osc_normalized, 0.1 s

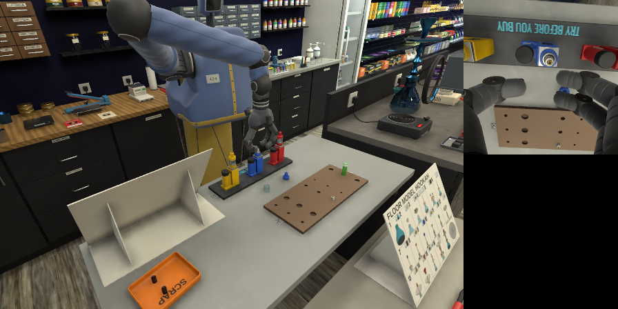R 572 -32 146, 0 -1 -100, -22 98 0, 36, tips 0 -30 159, 15 28 160, -15 28 160. Base. Camera 1379 -538 640, -80 37 -48, 44 89 -5

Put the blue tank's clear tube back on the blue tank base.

[0.112, -0.031, -0.050, 0.000, 0.000, 0.000, 0.53, 0.000, 0.000, 0.000, 0.000, 0.000, 0.000, 0.000, 0.000, 0.000, 0.000, 0.000, 0.000]
